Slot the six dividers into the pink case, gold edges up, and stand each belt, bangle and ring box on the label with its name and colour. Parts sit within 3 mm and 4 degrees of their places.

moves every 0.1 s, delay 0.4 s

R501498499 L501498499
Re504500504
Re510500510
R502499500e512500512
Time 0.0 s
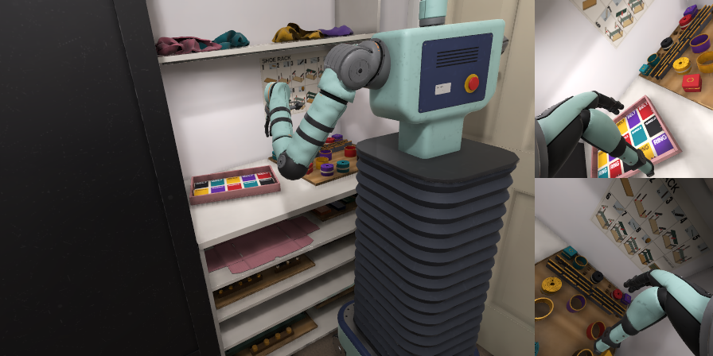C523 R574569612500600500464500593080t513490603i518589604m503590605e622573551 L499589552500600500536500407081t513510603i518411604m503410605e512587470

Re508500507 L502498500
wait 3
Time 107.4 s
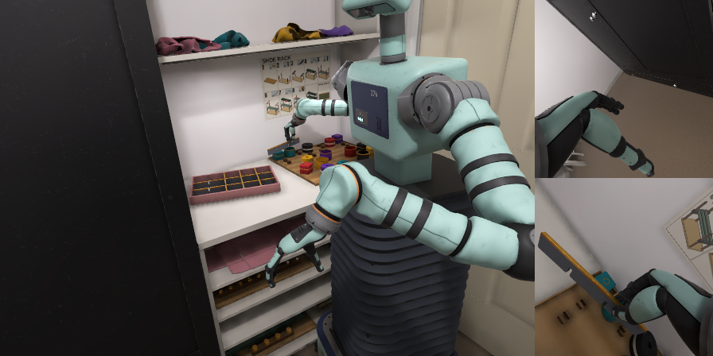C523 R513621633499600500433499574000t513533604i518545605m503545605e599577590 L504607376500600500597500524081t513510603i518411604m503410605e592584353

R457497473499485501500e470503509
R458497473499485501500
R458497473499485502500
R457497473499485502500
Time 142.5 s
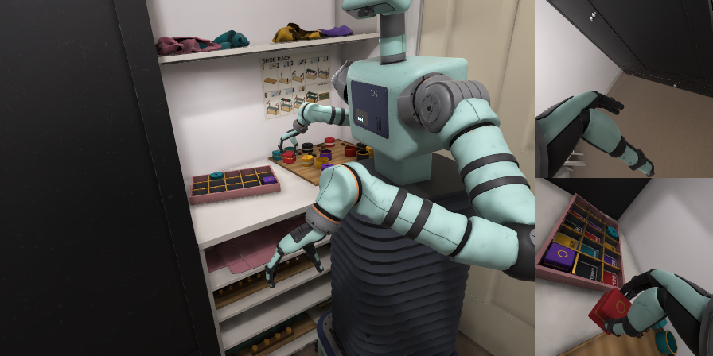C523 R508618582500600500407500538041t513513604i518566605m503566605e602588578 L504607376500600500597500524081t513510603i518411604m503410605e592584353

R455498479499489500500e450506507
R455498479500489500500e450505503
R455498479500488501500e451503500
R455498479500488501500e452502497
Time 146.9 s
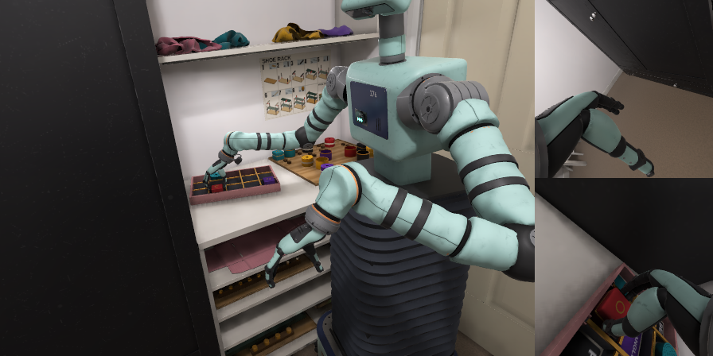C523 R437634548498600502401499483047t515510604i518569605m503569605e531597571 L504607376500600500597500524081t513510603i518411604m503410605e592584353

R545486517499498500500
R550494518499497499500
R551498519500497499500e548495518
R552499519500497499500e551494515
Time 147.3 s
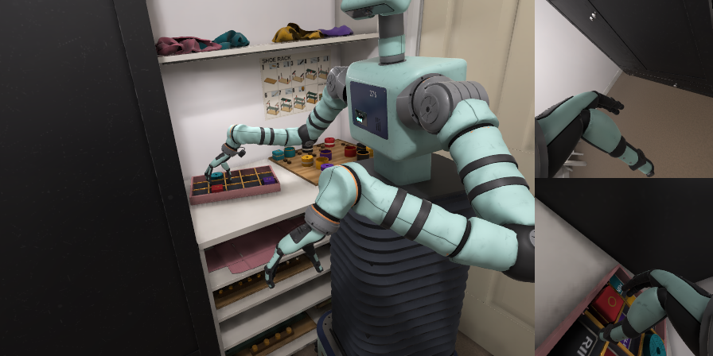C523 R445626552498600502402498483069t513499605i518580606m503580605e537596577 L504607376500600500597500524081t513510603i518411604m503410605e592584353

R552500518500497499500e553490513
R552500517500497499500e554487509
R552499517499498499500e554485505
R553499516499498499500e555483501
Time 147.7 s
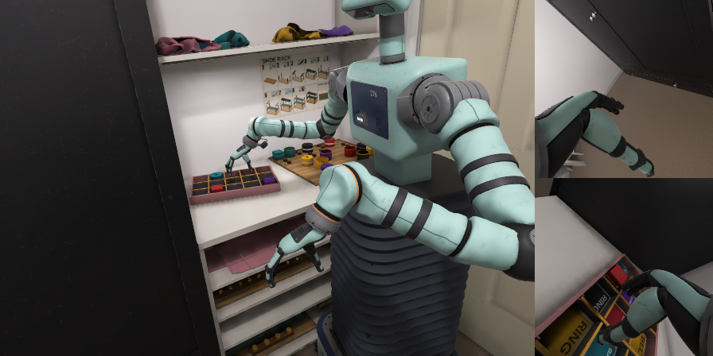C523 R467625560498600502402499478070t513498605i518581606m503581605e559593586 L504607376500600500597500524081t513510603i518411604m503410605e592584353

R553500516500497499500e555481497
R553500515500497499500
R553499514500498500500
R552499513500498500500e551474484
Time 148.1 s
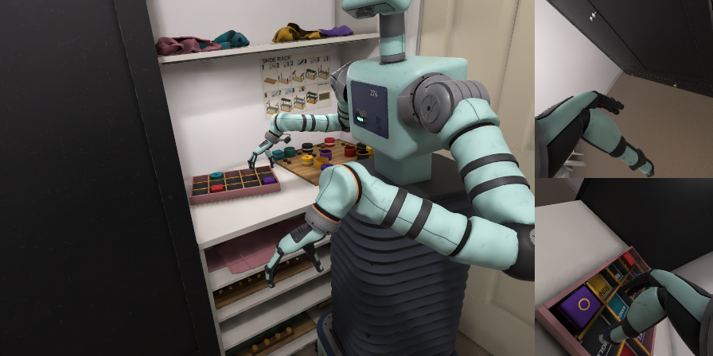C523 R490625567499600501403499475070t513498605i518581606m503581605e584587589 L504607376500600500597500524081t513510603i518411604m503410605e592584353

R553500512500497499500e548472481
R553500512499497499500e543473477
R552500512499498499500e540485465
R552502512500498499500e534499453
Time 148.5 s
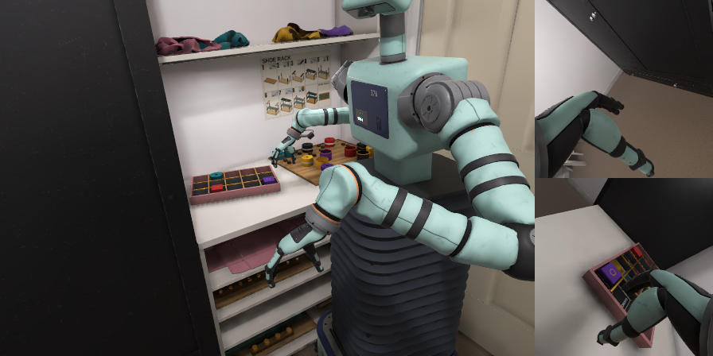C523 R513625574498600501404499471070t513498605i518580606m503581605e608576584 L504607376500600500597500524081t513510603i518411604m503410605e592584353

R551505511500498499500e527505450
R547507510500498499500e520500459
R536509508
R524509506
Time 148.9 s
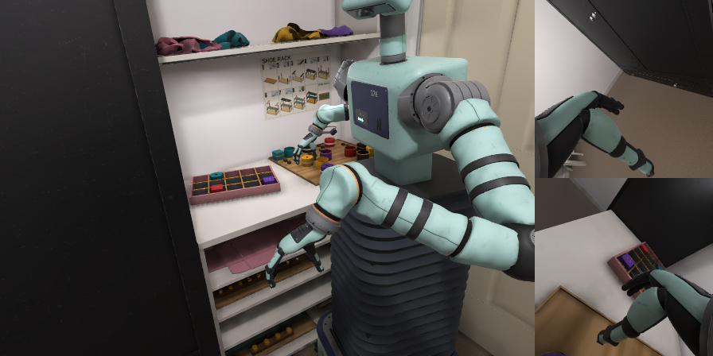C523 R537625579499600500405499467070t513498605i518580606m503581605e626570568 L504607376500600500597500524081t513510603i518411604m503410605e592584353

R511505503
R502501501
hold
hold
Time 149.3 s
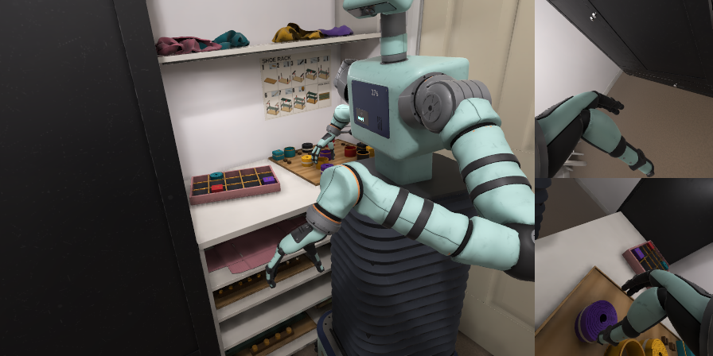C523 R553629583499600500406500466070t513498605i518580606m503581605e633569555 L505607376500600500597500524081t513510603i518411604m503410605e592584353

hold
hold
hold
R499500501
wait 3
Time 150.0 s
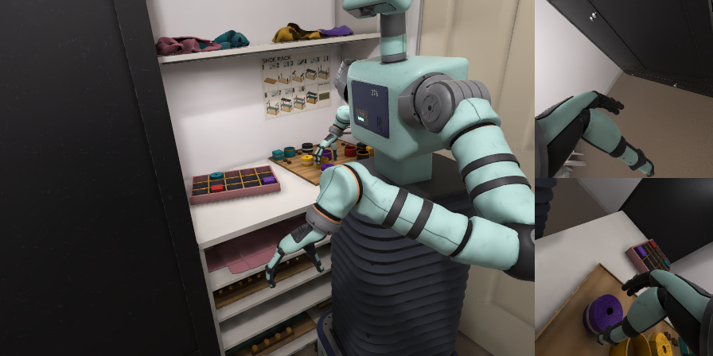C523 R554630583500600500406500466070t513498605i518580606m503581605e633569554 L505607376500600500597500524081t513510603i518411604m503410605e592584353

R500506500500499500500
R500512500499499500500
R500512500
R500509500
hold
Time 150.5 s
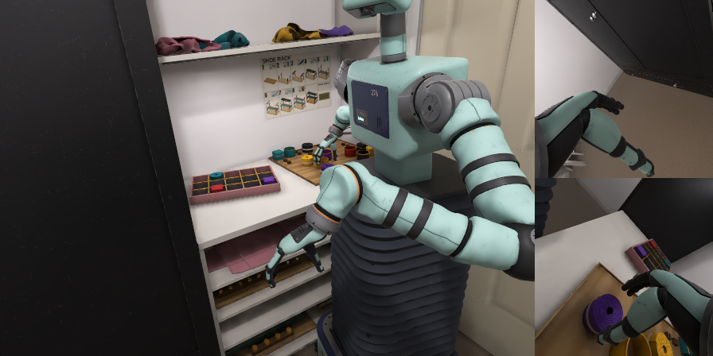C523 R554630583500600500406500465070t513498605i518580606m503581605e632570555 L505607376500600500597500524081t513510603i518411604m503410605e592584353

R500500500
hold
hold
R499500501t500505500i500495500m500494500
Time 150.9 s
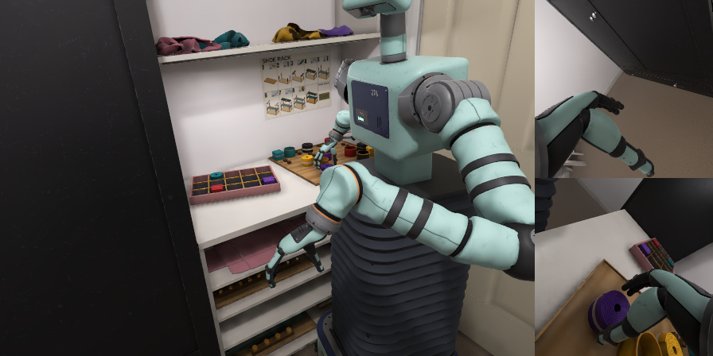C523 R554635583500600499406500465070t513498605i518580606m503581605e631572554 L504607376500600500597500524081t513510603i518411604m503410605e592584353

R500501501t500511500i500490500m500489500
Rt500511500i500489500m500488500
Rt500510500i500490500m500495500
Rt500499500i500501500m501500500
Rt500509500i500496500m500498500
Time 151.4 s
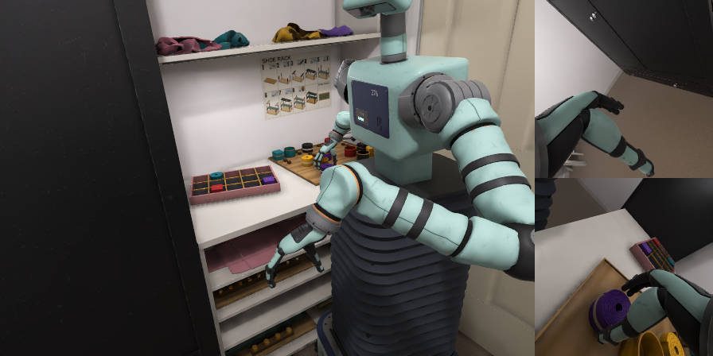C523 R554636583500600500406500465061t513502605i518576606m503576605e631572554 L504607376500600500597500524081t513510603i518411604m503410605e592584353

Rt501519498i499490499m500494499
R499498500t501526496i499484498m500491498
R499490500
R500480500t501525496i499482498m501489498
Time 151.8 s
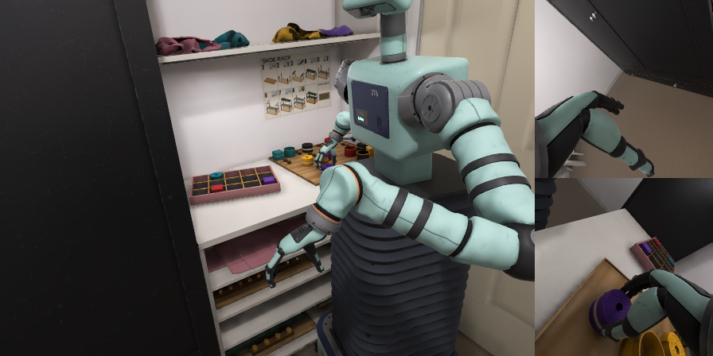C523 R554636583500600500406500465054t513505605i518572606m504572605e631572554 L505607376500600500597500524081t513510603i518411604m503410605e592584353

R498468500500501500500e505485505
R491461501500503500500e505485507
R474469502500508500500i499483498e495500514
R457480503500514501500e481528513
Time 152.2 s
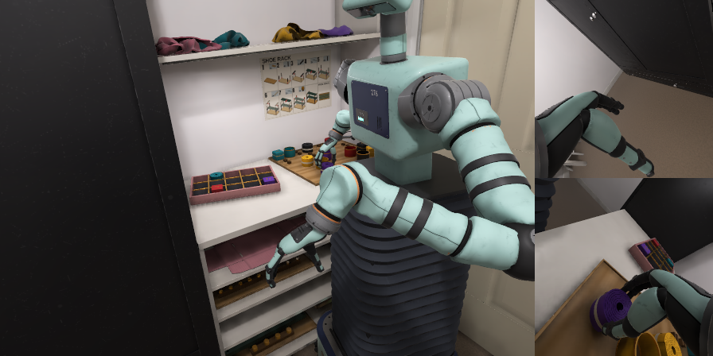C523 R554632583500600500406500465051t513508605i518571605m503571605e632570555 L504607376500600500597500524081t513510603i518411604m503410605e592584353

R449490504500518501500e471541514
R446496505500519500500e465538521
R446498505500518500500e461532525
R446499504500518501500e456530524
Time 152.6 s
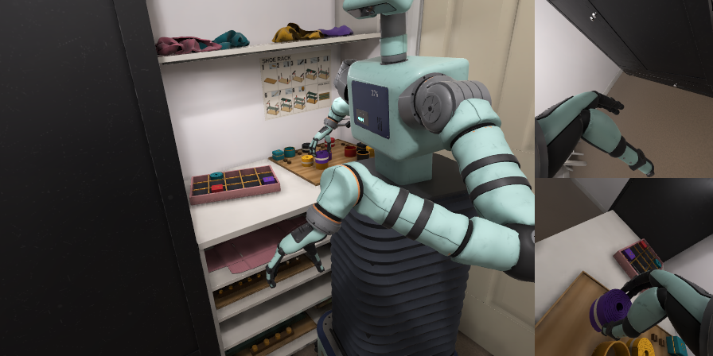C523 R543619584500600500403500477051t513507605i518571605m503570605e629572560 L505607376500600500597500524081t513510603i518411604m503410605e592584353

R446499504501519501500e451529521
R447498503501518500500e447528518
R447498503500518500500e443525514
R446499504501518500500e440523510
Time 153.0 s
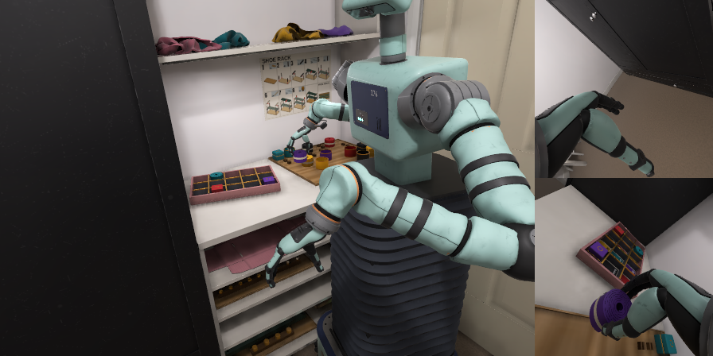C523 R519618586500600499400500505051t513507605i518571605m503570605e612586571 L504607376500600500597500524081t513510603i518411604m503410605e592584353

R446500504501518500500
R447502503500517500500
R449504503501515500500
R452506503501513501500
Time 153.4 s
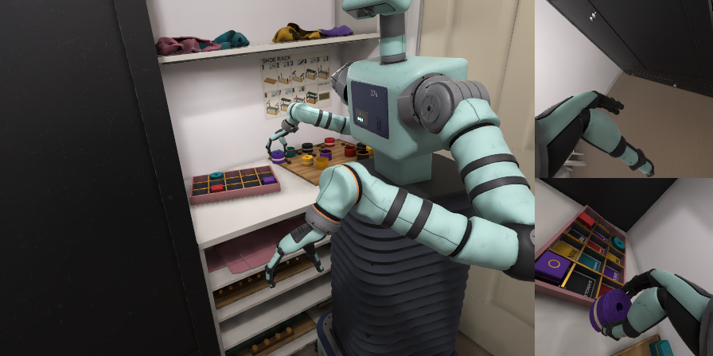C523 R495618587500600500406500533051t513507605i518571605m503570605e586597577 L504607376500600500597500524081t513510603i518411604m503410605e592584353

R463507502501508501500
R477507501501504500500
R490504500
R498501500
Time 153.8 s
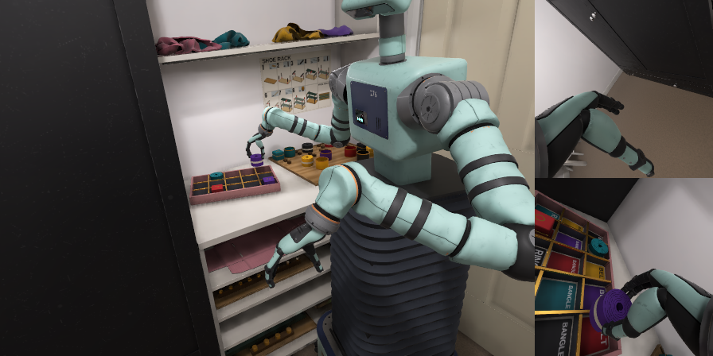C523 R472620589500600500416500554051t513507605i518571605m503570605e561602576 L504607376500600500597500524081t513510603i518411604m503410605e592584353

hold
hold
hold
hold
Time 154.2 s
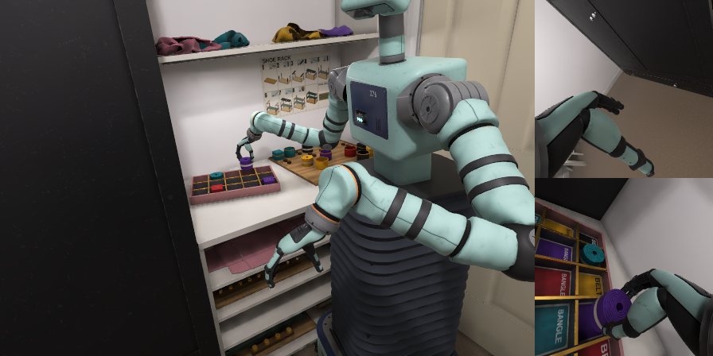C523 R465623589500600500418500557051t513507605i518571605m503570605e555603575 L504607376500600500597500524081t513510603i518411604m503410605e592584353

Rt502526496i500483498m500490499
R502498499
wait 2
R501499500
hold
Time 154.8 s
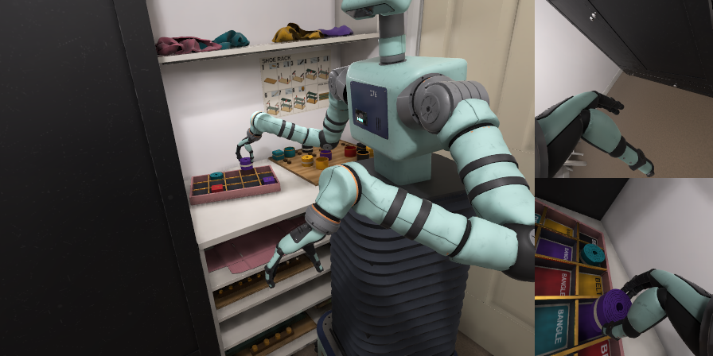C523 R465623589500600501418500557051t513507605i518571605m503570605e555603575 L504607376500600500597500524081t513510603i518411604m503410605e592584353

R501503500
R502511501
R502517501
R501519500
R501517500
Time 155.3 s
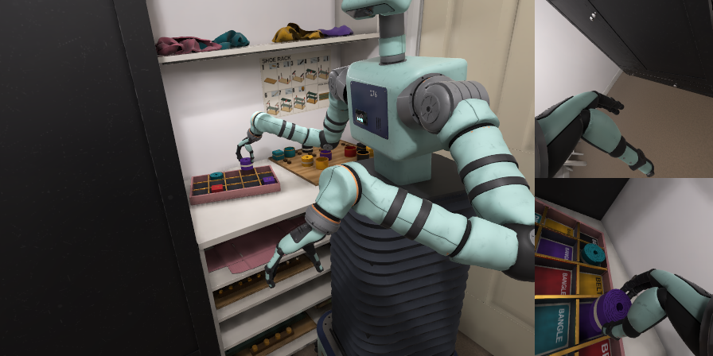C523 R465623589500600501418500557051t513507605i518571605m503570606e555603575 L504607376500600500597500524081t513510603i518411604m503410605e592584353

R501512500
R501506500
hold
hold
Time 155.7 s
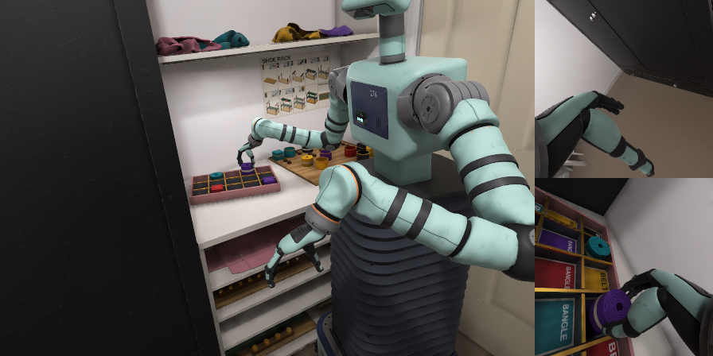C523 R466631589500600501418500557050t513507605i519571605m503570606e557604573 L504607376500600500597500524081t513510603i518411604m503410605e592584353

hold
hold
hold
hold
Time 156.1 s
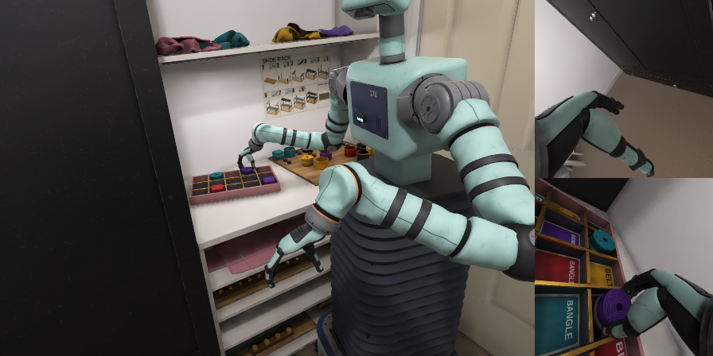C523 R466634589500600501418500557050t513507605i519571605m503570606e558604573 L504607376500600500597500524081t513510603i518411604m503410605e592584353

hold
R500499500t501513499i499492499m500495499
Rt499500500i500499500m500499500
R500499499t500499500i500501500m500501500
Rt500499500i500502500m500502500
Rt500499500i500502500m500503500
R501497501t500498500i500503500m500503500
R502490501500501500500t500492500i500508500m500508500
R505482503500502500500t500493500i500507500
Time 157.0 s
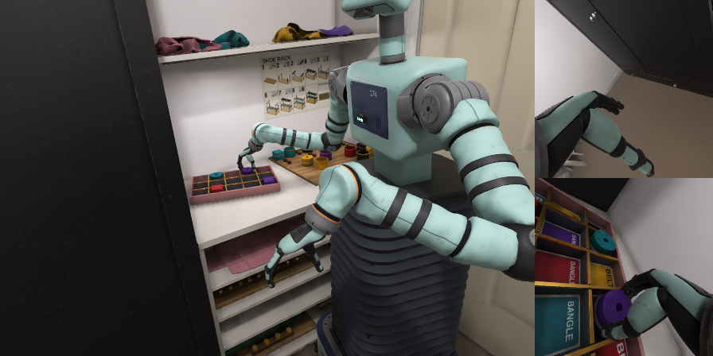C523 R465635589500600501418500557055t513505605i518573605m503572606e558604573 L504607376500600500597500524081t513510603i518411604m503410605e592584353

R515478511500505500500t500496500m501506500
R526478521500509500500i499501500
R535485528500513500500
R540493532500515500500
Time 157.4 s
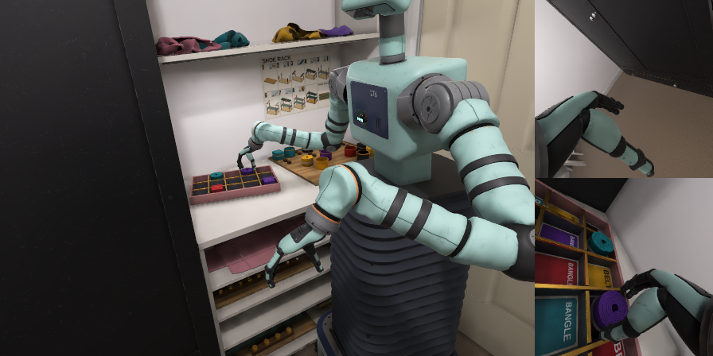C523 R466631590500600501419500558068t513499605i519579606m503578606e557604573 L504607376500600500597500524081t513510603i518411604m503410605e592584353

R541497533500516500500
R541499533500516500500
R541499533500516499500
R541499533500516499500
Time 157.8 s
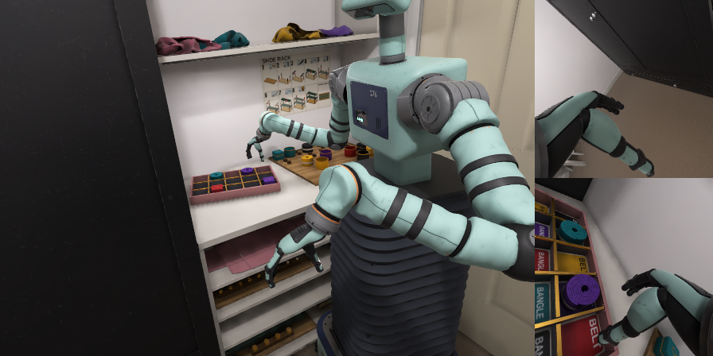C523 R480624601500600500431499572070t513498605i518581606m504581606e567604574 L504607376500600500597500524081t513510603i518411604m503410605e592584353

R541499533500515500500
R540499533501515500500
R541499533501516499500e518494501
R541499533500516499500e517493502
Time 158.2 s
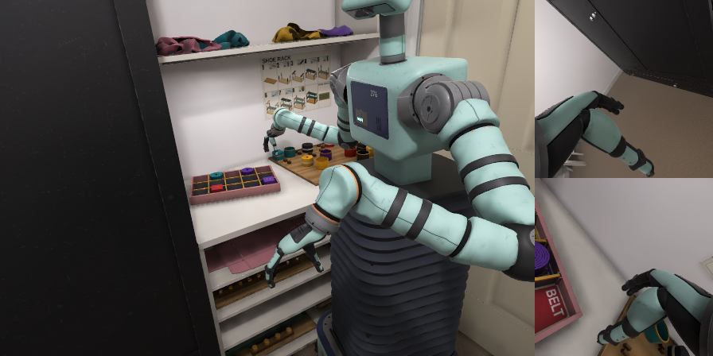C523 R498624616500600500450500587070t513498605i518580606m504581606e577603573 L504607376500600500597500524081t513510603i518411604m503410605e592584353

R540499533500515500500
R540499532501515500500
R540498532501516500500
R541498533500516500500
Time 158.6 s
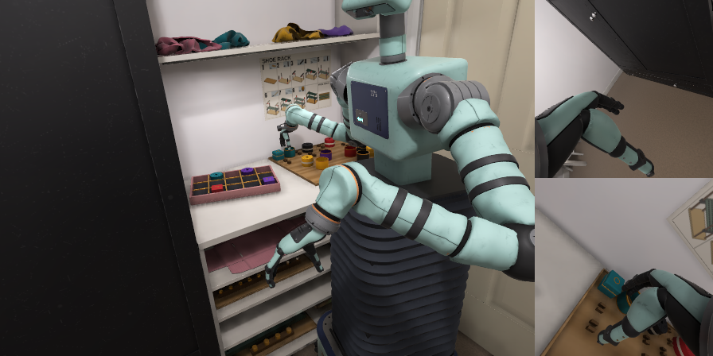C523 R516624631500600500473500596070t513498605i518580606m504581606e585600574 L504607376500600500597500524081t513510603i518411604m503410605e592584353

R541499533500515499500
R540499532501515499500
R540499532501515500500
R540499533500515500500e504488512
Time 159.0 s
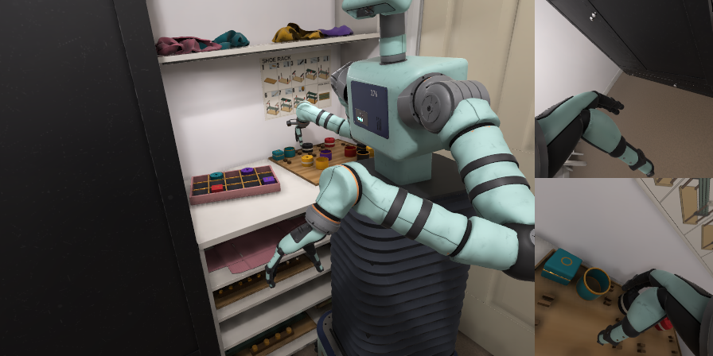C523 R534624646499600500496500600070t513498605i518580606m504581606e590598575 L504607376500600500597500524081t513510603i518411604m503410605e592584353

R540500533500515499500e503486514
R540502532501514499500
R538504531501513500500
R536506529501511500500
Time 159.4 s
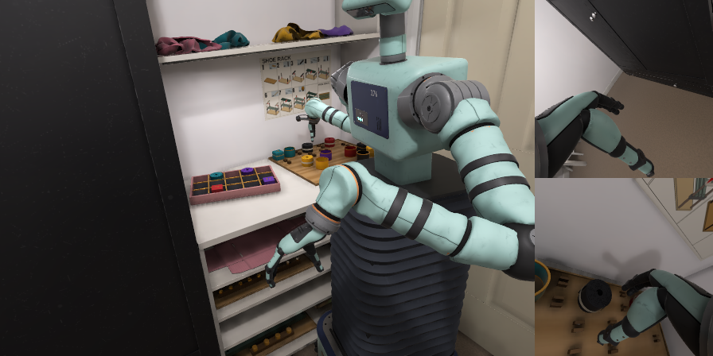C523 R552625661499600499520501598070t513498605i518580606m504581606e592593579 L504607376500600500597500524081t513510603i518411604m503410605e592584353

R527508522501507499500
R517507515501504499500
R508504507
hold
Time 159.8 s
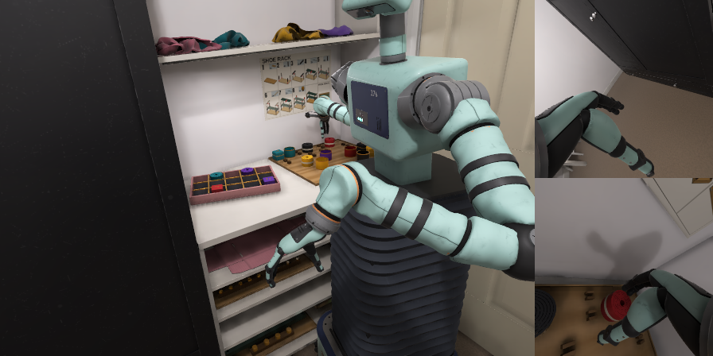C523 R569627675499600499539501592070t513498605i518580606m504581606e591587586 L504607376500600500597500524081t513510603i518411604m503410605e592584353

hold
hold
hold
hold
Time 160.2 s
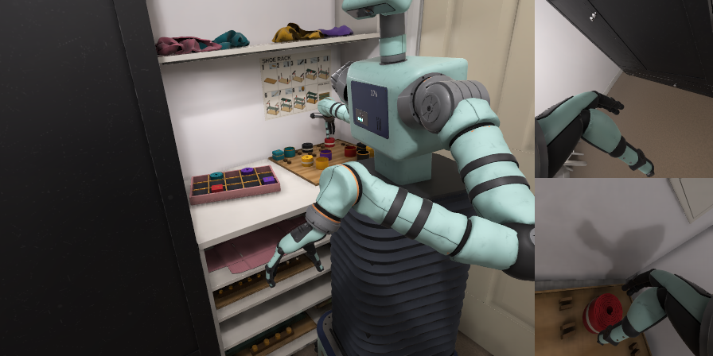C523 R574630680500600500542500591070t513498605i518580606m504581606e590585588 L504607376500600500597500524081t513510603i518411604m503410605e592584353

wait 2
R499505500
R499512501
R499512501
R500509500
R500504499
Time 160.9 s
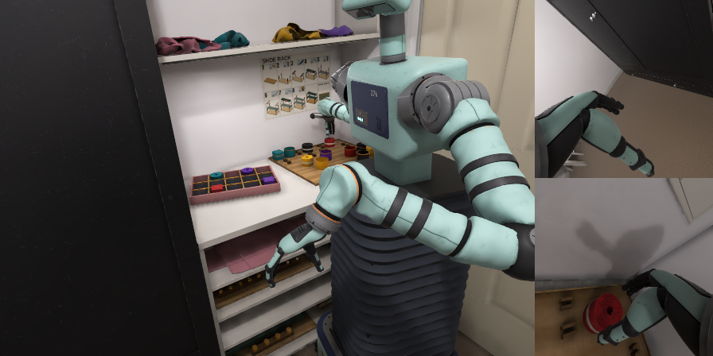C523 R574631680500600500542500591070t513498605i518580606m504581606e590585588 L504607376500600500597500524081t513510603i518411604m503410605e592584353

R500500499
hold
hold
R501499500t500504500i500495500m500495500
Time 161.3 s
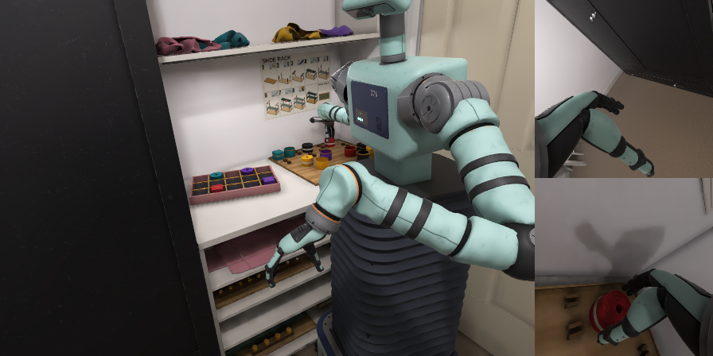C523 R573635680500600500542500591070t513498605i518580606m504581606e588586588 L504607376500600500597500524081t513510603i518411604m503410605e592584353

R502499500t500510500i500490500m500490500
Rt500510500i500489500m500489500
Rt500510500i500490500m500489500
Rt500497500i500501500m500495500
Rt500504500i500498500m500499499
Rt500515499i500492499m500498499
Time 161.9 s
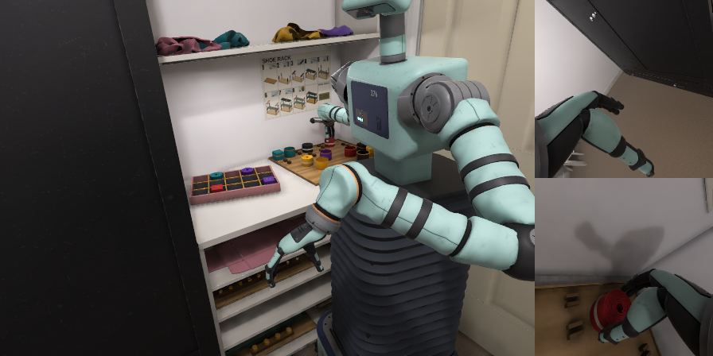C523 R574636680500600500542500591058t513504605i518574606m504575606e589586588 L504607376500600500597500524081t513510603i518411604m503410605e592584353

R500497499t501526497i500485498m500495498
R500490499t501526496i500485498m500492498
R501481500t502526496i499483498m500490498
R500470499500499500500
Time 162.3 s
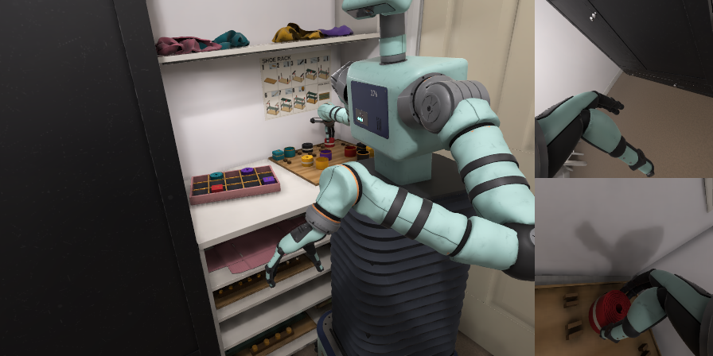C523 R574636680500600500542500591054t513504605i518571606m504570606e589586588 L504607376500600500597500524081t513510603i518411604m503410605e592584353

R496462496500498500500
R485466485500493500500
R474474474500488500500
R467485468500485500500e510510485
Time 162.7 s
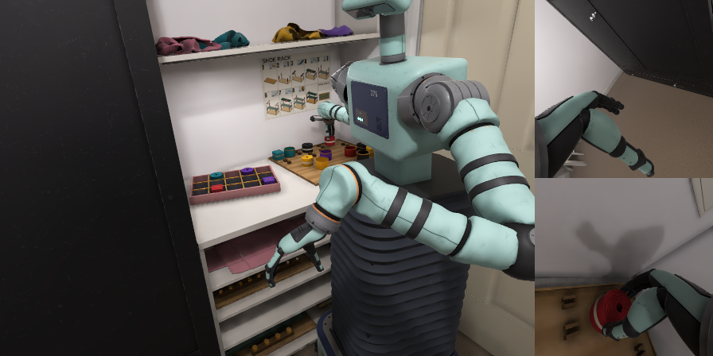C523 R574630680500600500542500591051t512507605i518571605m503570605e590585588 L504607376500600500597500524081t513510603i518411604m503410605e592584353

R464494465499483500500
R464498464499483500500
R463499464499483500500
R463500465499483501500
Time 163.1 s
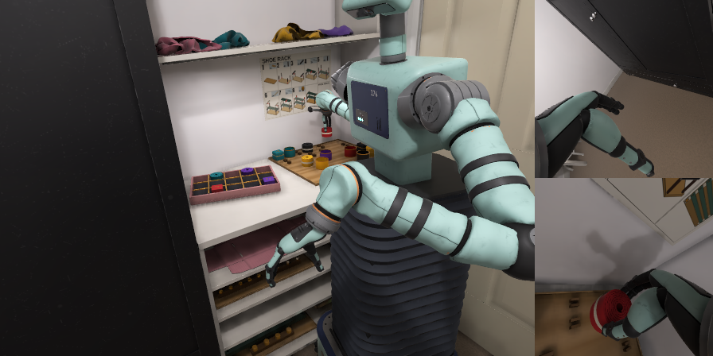C523 R566618672500600501529499596051t512507605i518571605m503570605e595587584 L504607376500600500597500524081t513510603i518411604m503410605e592584353

R463500465499483501500
R463499464499483500500
R462499464499483500500
R463499465500483501500
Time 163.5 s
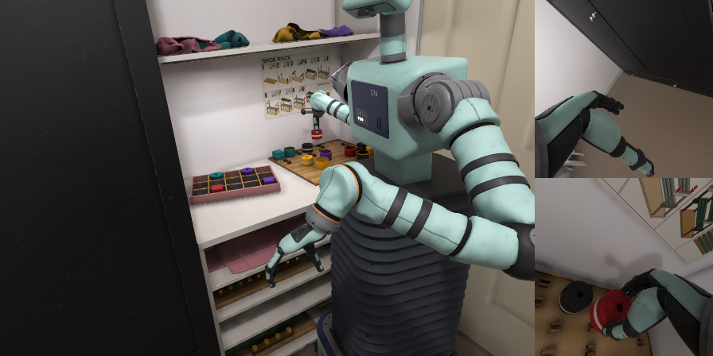C523 R549617656500600501504499600051t512507605i518571605m503570605e596592578 L504607376500600500597500524081t513510603i518411604m503410605e592584353

R463499465500482501500
R463499464499482500500
R463499464499483500500
R462499465499483501500
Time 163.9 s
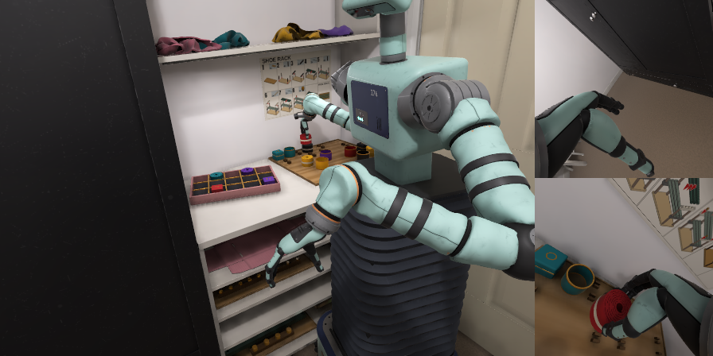C523 R533617641500600501478499598051t512507605i518571605m503570605e595596574 L504607376500600500597500524081t513510603i518411604m503410605e592584353

R462499465499483501500
R463499465499483500500
R464499465499483500500
R464500465500484501500
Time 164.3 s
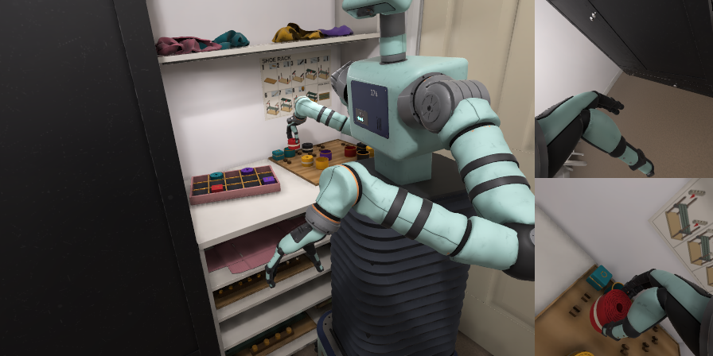C523 R517617625500600501454499589051t512507605i518571605m503570605e590598574 L504607376500600500597500524081t513510603i518411604m503410605e592584353

R464502465500485501500
R465505467499486501500
R468507470499488500500
R477508477500492500500
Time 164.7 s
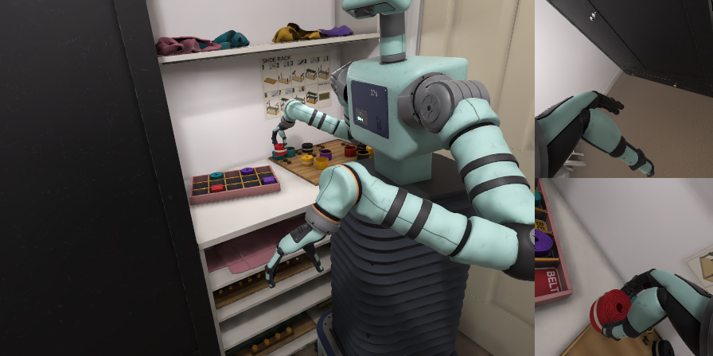C523 R500617609500600501432500574051t512507605i518571605m503570605e582600575 L504607376500600500597500524081t513510603i518411604m503410605e592584353

R486507486
R494504493499499501500
R499500498
hold
